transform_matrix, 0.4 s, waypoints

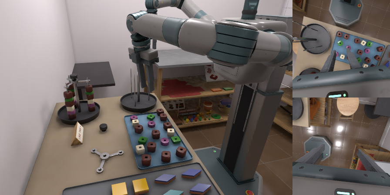R 408 -444 237, 0 0 -100, 0 -100 0, 128. L 582 113 178, -15 -7 -99, -42 91 0, 41. Base. Camera 775 837 496, -23 -87 -44, -97 25 1
right matrix: 1.000 0.000 -0.002 0.408 0.000 -1.000 0.003 -0.444 -0.002 -0.003 -1.000 0.237; gripper: 0.128
left matrix: -0.894 -0.421 -0.152 0.582 -0.415 0.907 -0.072 0.113 0.168 -0.001 -0.986 0.178; gripper: 0.041
base: 0.000 0.000 0.000

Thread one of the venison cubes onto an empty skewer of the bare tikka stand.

right matrix: 1.000 0.000 -0.002 0.408 0.000 -1.000 0.003 -0.443 -0.002 -0.003 -1.000 0.237
left matrix: -0.600 -0.772 -0.209 0.635 -0.729 0.635 -0.255 0.188 0.330 0.000 -0.944 0.050
